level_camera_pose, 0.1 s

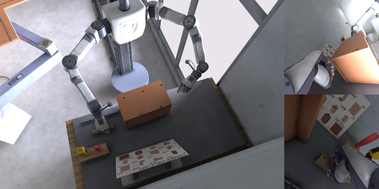R -253 1346 373, 0 100 0, 40 0 -92, 1, tips 17 34 106, 18 57 107, 7 44 72, -10 40 64, -21 40 58. L 255 1191 591, -43 83 -36, 53 55 64, 0, tips 21 -44 80, 18 -48 125, 6 -44 74, -10 -40 66, -23 -38 59. Base. Camera 1412, 0 90 43, 100 0 0
R437837343500600500540500408001t500500500i500500500m500500500r500500500l500500500 L564798398457583464553555564000t500500500i500500500m500500500r500500500l500500500 B500500500

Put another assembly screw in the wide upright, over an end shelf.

R437833343500600500540500408000i500499499m500500498r500500499l500500499 Lr500500501
